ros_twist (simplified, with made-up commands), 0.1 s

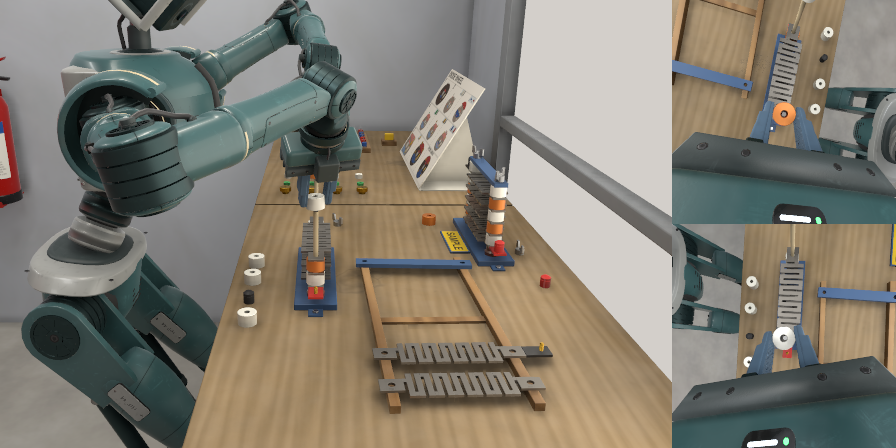R 332 -188 183, -9 50 -86, 97 25 5, 28. L 334 -5 182, -4 -50 -87, -100 0 4, 28. Base. Camera 338 -1173 490, 3 94 -34, 100 -2 1

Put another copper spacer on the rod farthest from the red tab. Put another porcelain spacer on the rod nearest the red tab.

right_twist: {linear: {x: 0.000, y: -0.003, z: -0.044}, angular: {x: 0.02, y: -0.03, z: -0.05}}
right_gripper: {position: 0.000}
left_twist: {linear: {x: -0.002, y: 0.008, z: -0.050}, angular: {x: 0.00, y: 0.00, z: 0.00}}
left_gripper: {position: 0.000}
cmd_vel: {linear: {x: 0.000, y: 0.000}, angular: {z: 0.00}}
